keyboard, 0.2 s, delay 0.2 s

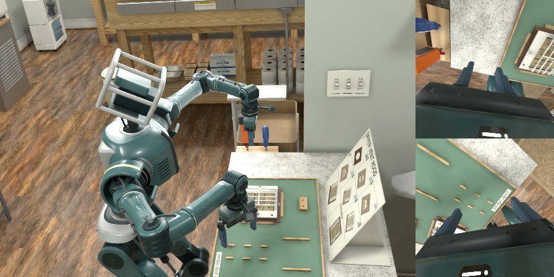R -5 1120 1197, -1 100 -1, -80 -1 -60, 110. L 76 1116 1744, 0 100 -1, -15 -1 -99, 48. Base. Camera 1267, -5 53 85, 100 9 0

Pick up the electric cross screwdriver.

L> a5 r9 w53 z17
